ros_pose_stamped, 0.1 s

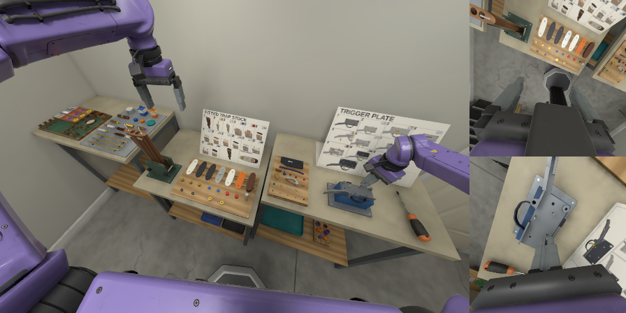R 505 -495 970, 0 0 -100, 89 46 0, 3. L 545 263 1257, 0 0 -100, 0 -100 0, 94. Base. Camera 127 7 1529, 64 6 -77, 9 -100 0
right_pose: {position: {x: 0.5047, y: -0.4951, z: 0.9700}, orientation: {x: 0.519, y: 0.855, z: 0.000, w: 0.002}}
right_gripper: {position: 0.0028}
left_pose: {position: {x: 0.5447, y: 0.2630, z: 1.2569}, orientation: {x: -1.000, y: 0.000, z: 0.000, w: 0.000}}
left_gripper: {position: 0.0940}
base: {forward: 0.0000, left: 0.0000, turn_left: 0.000}

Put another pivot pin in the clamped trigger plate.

right_pose: {position: {x: 0.5049, y: -0.4953, z: 0.9678}, orientation: {x: 0.518, y: 0.855, z: -0.001, w: 0.001}}
right_gripper: {position: 0.0000}
left_pose: {position: {x: 0.5450, y: 0.2628, z: 1.2568}, orientation: {x: -1.000, y: 0.000, z: 0.000, w: 0.000}}
